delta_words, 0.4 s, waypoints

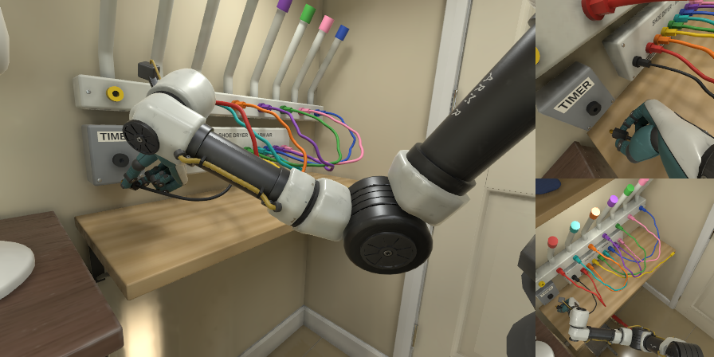R -250 116 472, -78 62 1, 27 32 91, 3, tips 16 35 124, 17 61 125, 6 45 63, -10 43 56, -22 42 51. Base. Camera 979, 1 20 98, 100 -3 0

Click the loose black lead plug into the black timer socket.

R right 3 up 18 away 6 tipnear 14 cw 10 tipleft 4 close 3t505527489i503472487m500500500r500500500l500500500 B500500500
